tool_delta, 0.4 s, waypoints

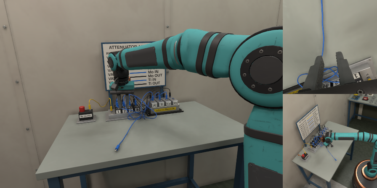R -95 239 754, 0 98 19, -100 0 1, 24. Camera 380, -1 24 97, 100 4 0

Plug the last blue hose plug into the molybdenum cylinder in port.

R648522501499570514500
